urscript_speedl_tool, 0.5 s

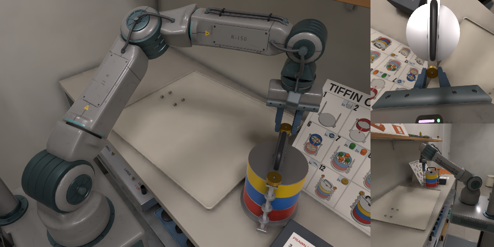R 225 464 524, 0 100 1, -96 0 29, 27. Base. Camera 668, -3 64 77, 100 5 0

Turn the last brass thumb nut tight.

speedl(in_tool([-0.001, 0.001, 0.001, 0.00, 0.00, 0.44]), a=5)
rq_move(203)
set_base([0.000, 0.000, 0.000])
